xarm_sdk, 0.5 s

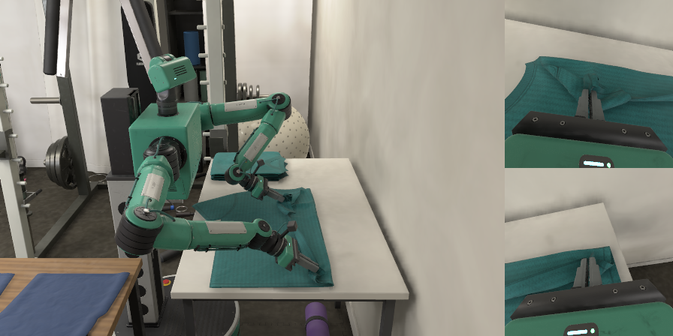R 558 -452 836, 83 1 -56, 1 -100 0, 4. L 472 2 841, 87 1 -50, 0 -100 -2, 4. Base. Camera 422 -1610 1657, -4 92 -39, 100 3 -2
right.set_servo_cartesian([558.5, -452.2, 835.9, -179.7, -55.8, 0.1])
right.set_gripper_position(29)
left.set_servo_cartesian([471.9, 2.5, 841.0, -178.2, -59.9, -1.6])
left.set_gripper_position(30)
base.move(0.0, 0.0, 0.0)

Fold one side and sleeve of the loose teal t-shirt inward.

right.set_servo_cartesian([561.4, -452.8, 839.3, -179.7, -55.8, 0.1])
right.set_gripper_position(0)
left.set_servo_cartesian([477.0, 1.9, 850.3, -178.1, -59.9, -1.7])
left.set_gripper_position(0)
